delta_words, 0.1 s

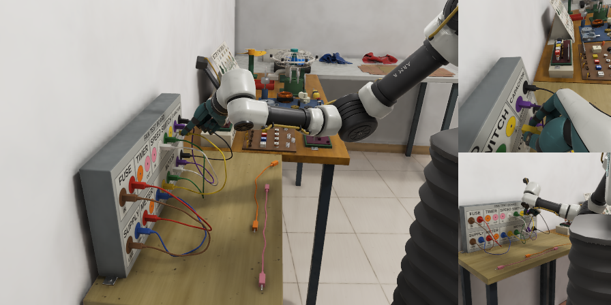R -111 359 920, -71 70 -1, 16 17 97, 1, tips 17 34 125, 16 58 126, 7 44 66, -10 42 58, -21 41 53. Base. Camera 532, 0 42 91, 100 0 0

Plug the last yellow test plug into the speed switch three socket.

R left 7 away 1 ccw 2 tipright 1 close 1t500506498i501494498m500500500r500500500l500500499 B500500500
